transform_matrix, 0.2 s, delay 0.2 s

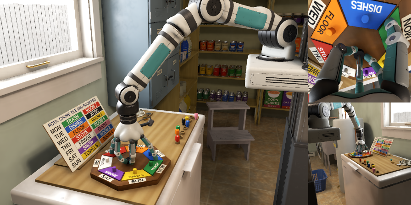R 543 420 48, 0 -1 -100, -3 100 -1, 25, tips 0 -21 147, 90 -29 145, 11 16 148, -12 17 147, -89 -29 145. Base. Camera 162 1226 568, 31 -89 -32, -94 -33 -1
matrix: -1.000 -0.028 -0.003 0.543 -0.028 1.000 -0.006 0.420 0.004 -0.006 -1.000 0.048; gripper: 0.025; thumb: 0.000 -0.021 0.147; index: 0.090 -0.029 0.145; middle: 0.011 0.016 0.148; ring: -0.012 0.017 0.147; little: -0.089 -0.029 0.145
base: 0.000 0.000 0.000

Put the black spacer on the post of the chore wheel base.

matrix: -1.000 -0.029 -0.003 0.543 -0.029 1.000 -0.006 0.420 0.003 -0.006 -1.000 0.048; gripper: 0.026; thumb: 0.000 -0.022 0.147; index: 0.089 -0.029 0.145; middle: 0.012 0.017 0.148; ring: -0.012 0.018 0.147
